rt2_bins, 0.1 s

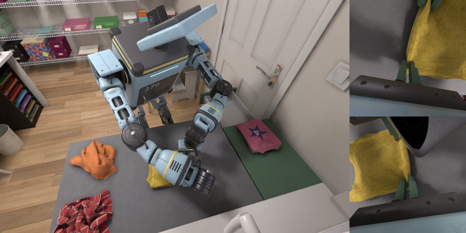R 565 -155 781, -47 13 -87, 49 86 -14, 8. L 457 -88 782, -18 -8 -98, -50 -85 16, 8. Base. Camera 780 -406 1553, -54 42 -73, 61 79 0

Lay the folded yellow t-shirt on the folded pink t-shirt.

0 128 128 128 128 128 128 237 128 128 128 128 128 128 239 128 128 128
